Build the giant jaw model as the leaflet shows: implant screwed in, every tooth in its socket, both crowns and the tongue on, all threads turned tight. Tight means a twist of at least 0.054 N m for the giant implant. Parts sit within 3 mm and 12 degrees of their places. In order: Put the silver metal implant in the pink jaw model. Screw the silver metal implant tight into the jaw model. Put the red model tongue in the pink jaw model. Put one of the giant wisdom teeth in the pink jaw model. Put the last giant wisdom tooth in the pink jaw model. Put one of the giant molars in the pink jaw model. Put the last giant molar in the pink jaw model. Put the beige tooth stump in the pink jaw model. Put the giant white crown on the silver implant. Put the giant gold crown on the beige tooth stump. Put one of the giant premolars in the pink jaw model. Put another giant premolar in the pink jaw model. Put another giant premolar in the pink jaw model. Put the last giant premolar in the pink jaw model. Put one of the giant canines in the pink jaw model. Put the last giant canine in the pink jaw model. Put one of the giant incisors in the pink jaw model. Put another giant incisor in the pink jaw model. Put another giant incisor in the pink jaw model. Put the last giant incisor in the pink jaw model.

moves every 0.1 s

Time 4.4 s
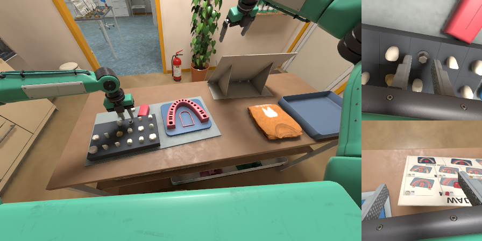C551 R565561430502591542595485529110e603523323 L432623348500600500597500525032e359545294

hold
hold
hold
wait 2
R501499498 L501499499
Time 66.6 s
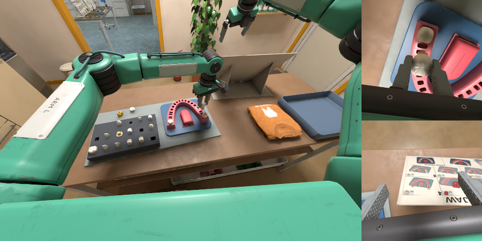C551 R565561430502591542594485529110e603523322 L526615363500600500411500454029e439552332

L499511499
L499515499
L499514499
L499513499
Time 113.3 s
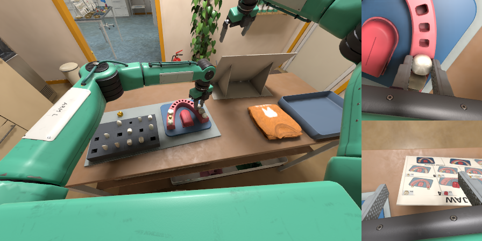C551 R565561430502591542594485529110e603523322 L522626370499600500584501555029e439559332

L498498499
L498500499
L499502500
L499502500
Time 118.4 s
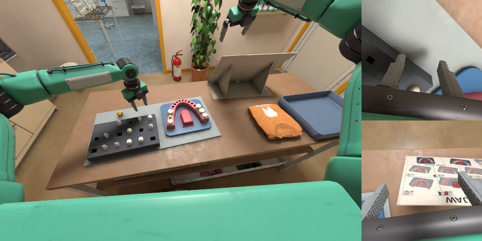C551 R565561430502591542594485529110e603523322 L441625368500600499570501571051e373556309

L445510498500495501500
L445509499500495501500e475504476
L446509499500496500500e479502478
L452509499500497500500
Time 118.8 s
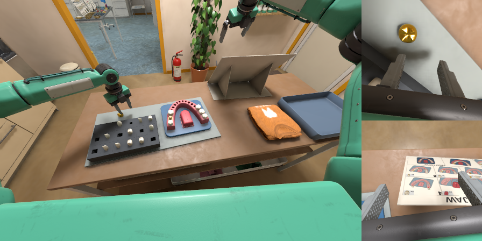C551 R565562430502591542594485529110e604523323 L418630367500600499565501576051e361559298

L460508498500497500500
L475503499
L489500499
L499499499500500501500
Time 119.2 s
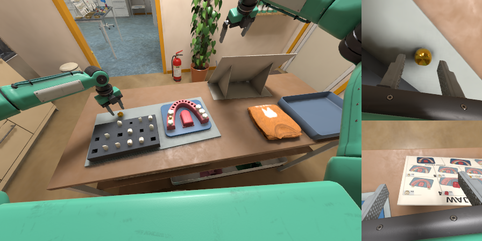C551 R565562430502591542594485529110e604523323 L409632367500600499564501577051e357560292

hold
hold
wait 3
L501499500
hold
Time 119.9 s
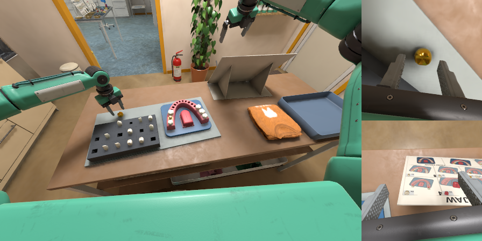C551 R565562430502591542594485529110e604523323 L409632367499600499564502577051e357560293

L501499499
hold
L500501499500499500494
L500508499500498500500
L501516499500496500500
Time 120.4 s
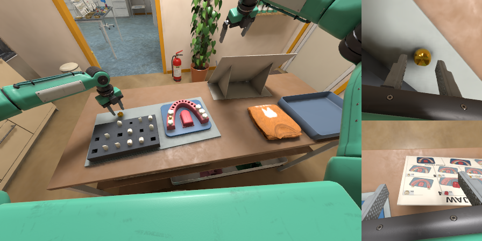C551 R565562430502591542594485529110e604523323 L409633367499600499563502578045e357561293

L501517499500495500500
L501513499500496500500
L500506499
L500502499
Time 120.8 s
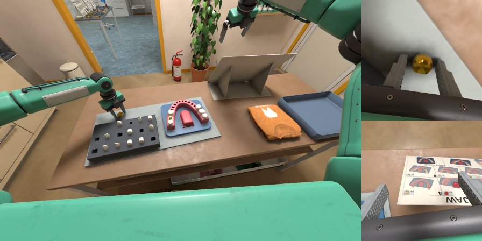C551 R565562430502591542594485529110e604523323 L410639367499600498559502581045e358564293

L500499499
hold
L500498499500500500460
L500498499500500500460
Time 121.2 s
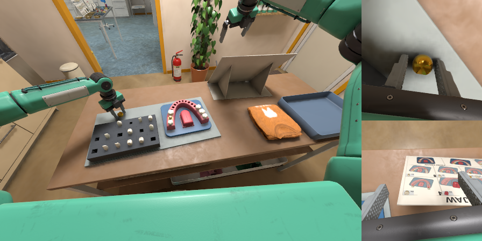C551 R565562430502591542594485529110e604523323 L410639367499600498559502581032e357564293

L500499499500500500460
L501499499500500500490
L501496499500500500490
L502482499501501500490e501492502
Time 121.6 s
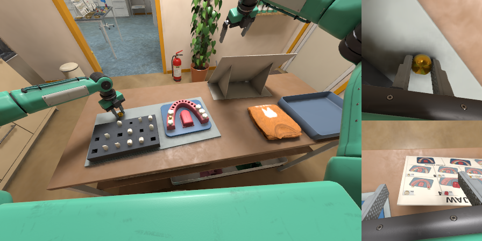C551 R565562430502591542594485529110e604523323 L410638367499600498559502581029e358564293

L508469498501504500500e501487502
Re496501503 L524467495500510500500e507487509
L540475491499516500500e514490517
L551483489499519500500e518495521
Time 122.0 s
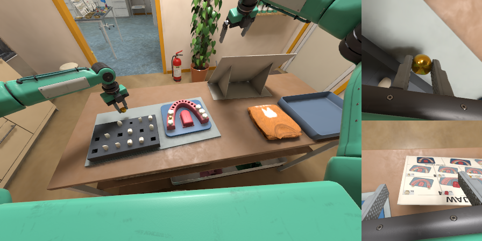C551 R565562430502591542594485529110e604524323 L421627365499600499571502570029e359559296

L554489488500519500500e521497523
L554492488500519500500e523497524
L554491488500519500500e526495525
L555492488500519499500
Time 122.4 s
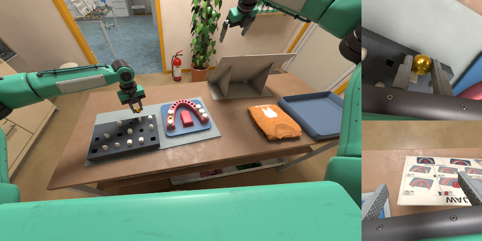C551 R565561430502591542594485529110e604523323 L444622360499600499588502547029e369555305

L554493488500519499500
L554493488500519500500
L554494487500519500500e538496526
L555495488500519499500
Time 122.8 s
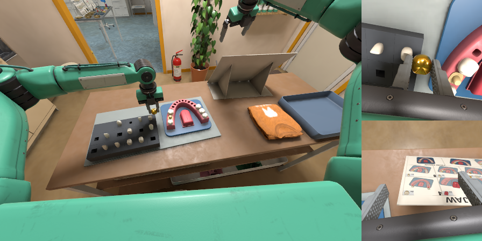C551 R565561430502591542594485529110e603523322 L467620356499600499598501521029e382554316

L553495489500518499500
L544498490500515500500
L533500492500511500500
L517500495
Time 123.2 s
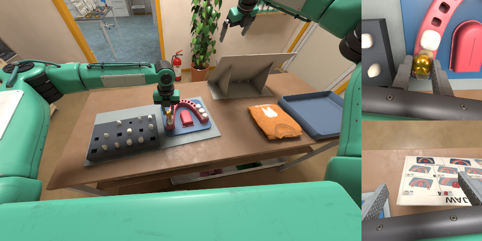C551 R565561430502591542594485529110e603523322 L484620352499600499600501502029e396554323

L505500498
L499499499500500499500
hold
L499500499
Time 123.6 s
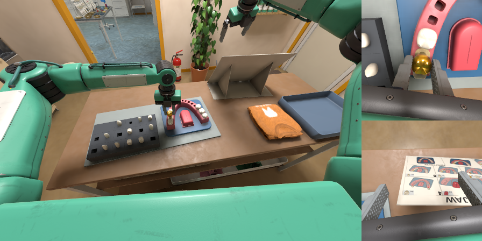C551 R565561430502591542594485529110e603523322 L484620352500600499600500502029e397555324

L500502499500501500500
L500504498
L499504498
L499505499
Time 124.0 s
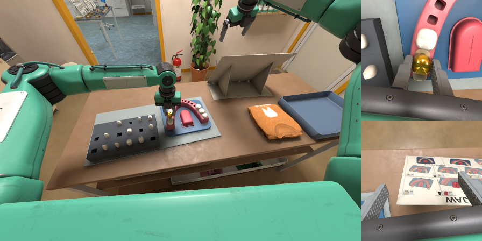C551 R565561430502591542594485529110e603523322 L484621352499600499600501501029e397556324

L499505499
L500505499
L500505499
L499505499e503499501
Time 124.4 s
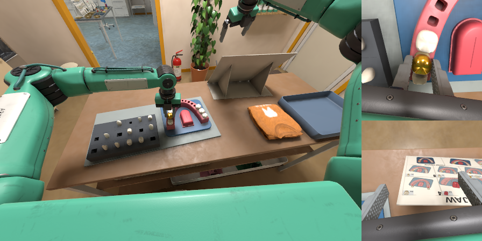C551 R565561430502591542594485529110e603523322 L484624352499600498600501501029e397557324

L499505499e503499501
L499504499e502504501
L500503499e502504501
L499499499
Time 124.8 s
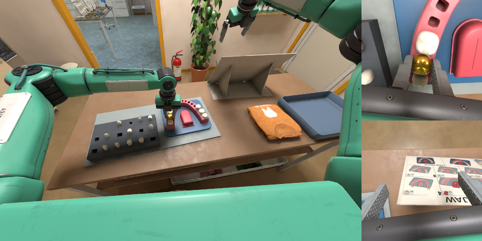C551 R565561430502591542594485529110e603523323 L484625352499600499600501501029e397557324

hold
hold
L500499499
hold
hold
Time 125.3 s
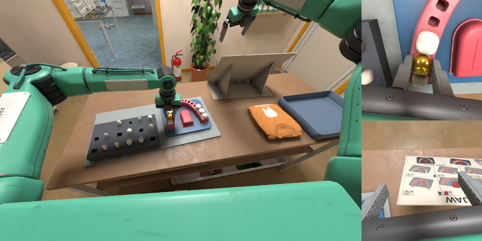C551 R565561430502591542594485529110e603523322 L484625352499600498600501501029e397557324

L499499499500500500510
L499499499500500500509
hold
L500499499
L499495499
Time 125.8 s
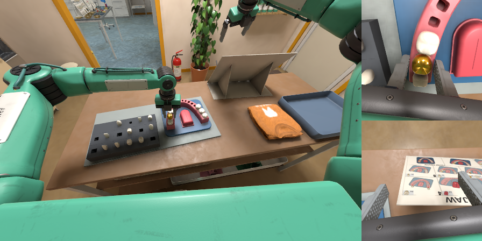C551 R565561430502591542594485529110e603523322 L484625352499600498600501501038e397557324

L496483499
L491475499500504500500
L485480500500517500500
L481492500500528500500
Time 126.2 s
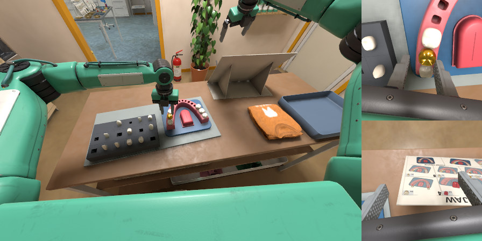C551 R565561430502591542594485529110e603523323 L481618352499600499600501491038e394553322

L479500500500533500500e484500492
L479503500500534500500
L479503500500534500500
L479503500500534499500
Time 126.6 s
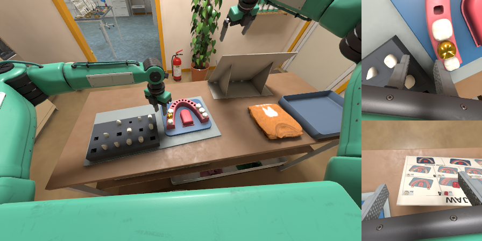C551 R565560430502591542594485529110e603523322 L472618353499600499583500445038e387553319

L479504500500533499500
L480504500500533500500e487502492
L480504500500534500500
L480504500500532500500
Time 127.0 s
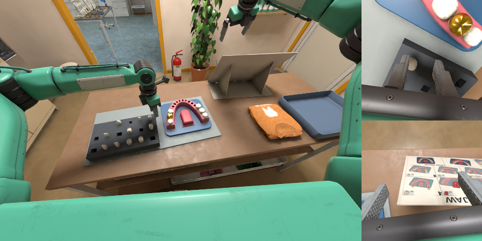C551 R565560430502591542594485529110e603523322 L464620353500600499548499412038e380555315

L480504499500524500500
L483503499500514500500
L490501500500507500500
hold
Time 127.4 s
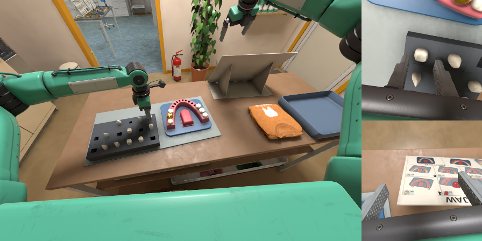C551 R565560430502591542594485529110e603523323 L457621353500600498525498403038e376556311

L500499499
hold
L500502499
L500511499
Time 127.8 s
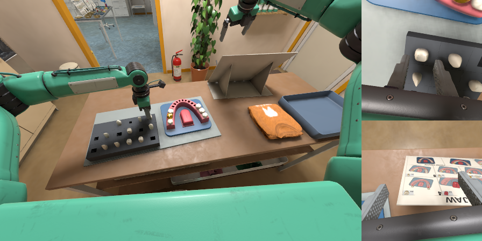C551 R565560430502591542594485529110e603523323 L457622353499600498524498403038e375557311

L501518499
L501519499
L500514499e502506502
L500507499e502501501
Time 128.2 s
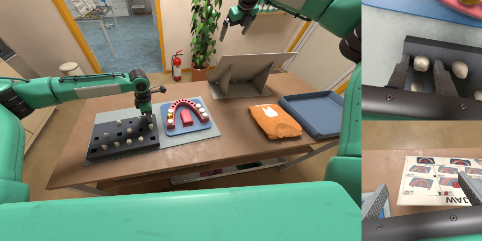C551 R565560430502591542594485529110e603523322 L457629353499600498524498403038e376560312

hold
hold
L500499499500500500462
hold
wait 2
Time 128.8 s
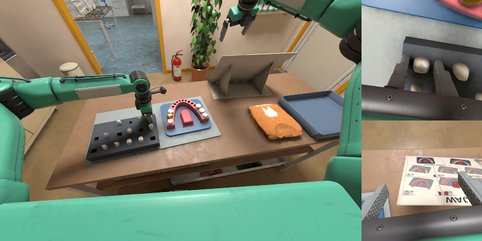C551 R565560430502591542594485529110e603523322 L458630353499600498524498403038e376560312

hold
hold
hold
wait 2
L500488499
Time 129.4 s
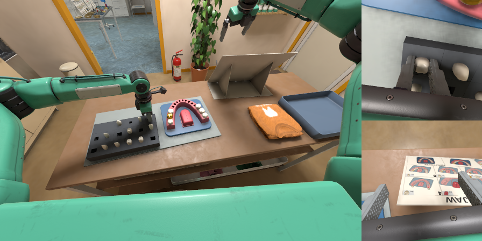C551 R565560430502591542594485529110e603523322 L458630353499600498524498403022e376560312

L500473499
L504463500501505500500
L509462502500511500500
L519471506500515500500
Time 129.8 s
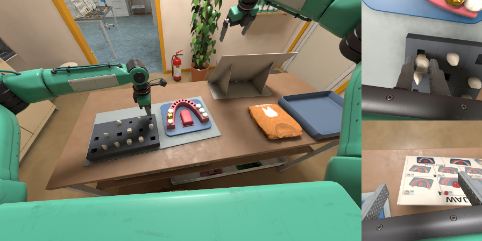C551 R565560430502591542594485529110e603523323 L459617354499600499517499401022e377554312

L529484510500517500500e526492517
L534494512500518500500e532497520
L536497513500519500500e535499520
L535499512500519500500e534502518
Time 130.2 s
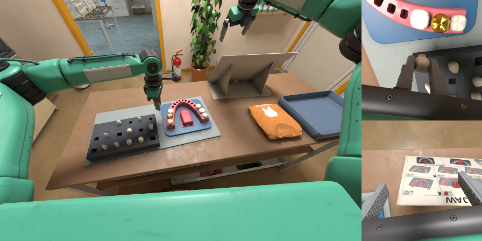C551 R565561430502591542594485529110e603523322 L472613359499600498491498400022e389552320

L536499512501519499500e536502517
L535498511501518499500
L535498512501518499500
L535499512500518500500
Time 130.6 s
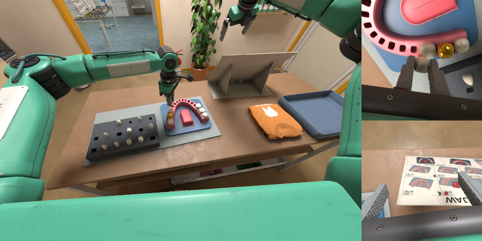C551 R565560430502591542594485529110e603523322 L487612364499600498465498407022e403552326

L536499512500519500500
L536499512501519499500e539501510
L535499512501519499500
L534498512501518499500
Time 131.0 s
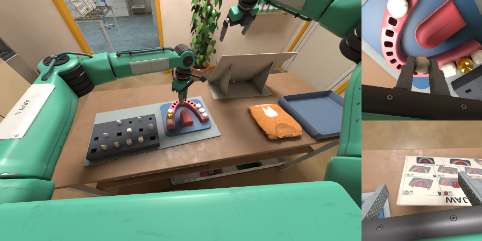C551 R565560430502591542594485529110e603523322 L502612370499600498440498420022e419553330

L535499511500518499500
L531500510501516500500
L525501509501512500500
L515501505501507500500
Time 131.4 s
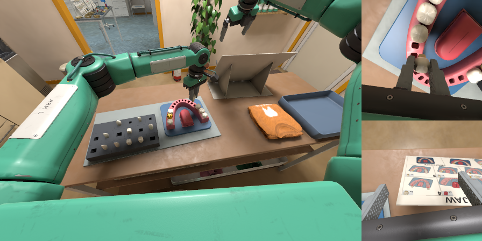C551 R565560430502591542594485529110e603523322 L516613375499600498424498436022e434555332

L506500501
hold
hold
hold
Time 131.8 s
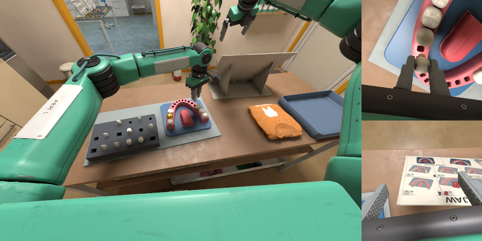C551 R565560430502591542594485529110e603523322 L518613375499600499422498437022e436555332

hold
hold
L498499499
hold
L498499499
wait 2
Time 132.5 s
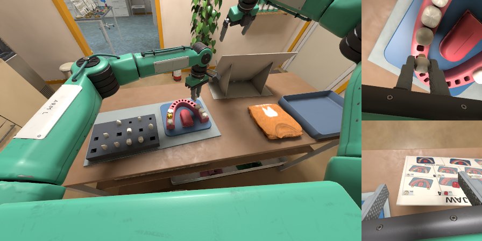C551 R565560430502591542594485529110e603523322 L517613375499600499422498437022e436555332

L500510499e503503500
L500519499
L500519499
L499515499
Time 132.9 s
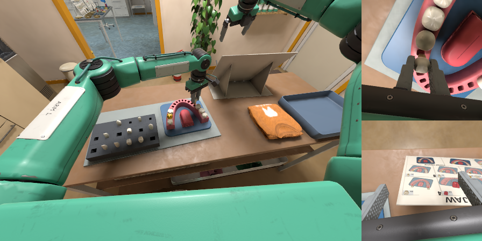C551 R565560430502591542594485529110e603523322 L517619375499600499422498437022e436557332

L499514499
L499514499
L499513499
L498511498
